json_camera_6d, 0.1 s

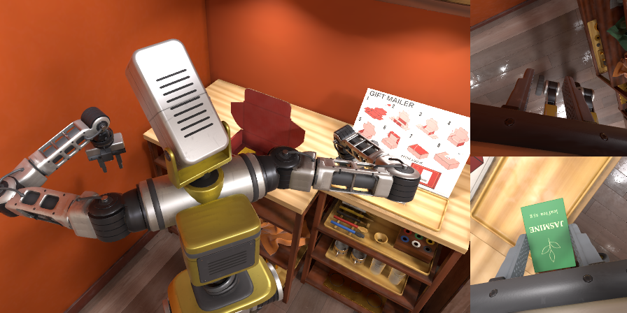R 435 66 1307, 36 64 68, 23 65 -73, 54. L -401 32 1164, -4 64 77, 93 -25 25, 40. Base. Camera 1036, -2 -74 -67
{"right": {"position": [0.435, 0.066, 1.307], "rotation": [0.904, -0.417, -0.089, 0.228, 0.649, -0.726], "gripper": 0.054}, "left": {"position": [-0.401, 0.032, 1.164], "rotation": [-0.354, -0.726, 0.590, 0.934, -0.250, 0.254], "gripper": 0.040}, "base": [0.000, 0.000, 0.000]}

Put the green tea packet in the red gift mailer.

{"right": {"position": [0.387, 0.052, 1.318], "rotation": [0.887, -0.462, -0.029, 0.309, 0.638, -0.706], "gripper": 0.048}, "left": {"position": [-0.401, 0.032, 1.164], "rotation": [-0.354, -0.726, 0.590, 0.935, -0.250, 0.253], "gripper": 0.040}, "base": [0.000, 0.000, 0.000]}
